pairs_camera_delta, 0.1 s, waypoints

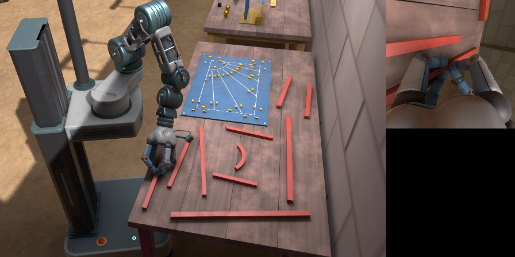R -128 151 1274, -18 98 -3, -82 -16 -55, 11, tips 0 -21 155, 9 0 150, 0 9 150, -18 0 155. Base. Camera 980, 0 -75 -66

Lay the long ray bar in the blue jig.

position x=+0 y=-7 z=-7 rotation rx=-0.4 ry=+0.1 rz=-0.2 grip=-11 thumb thumb_x=+0 thumb_y=+16 thumb_z=-8 index index_x=-15 index_y=+0 index_z=-9 middle middle_x=+0 middle_y=-15 middle_z=-9 ring ring_x=+24 ring_y=+0 ring_z=-15 | base forward=+0 left=+0 turn_left=+0.0
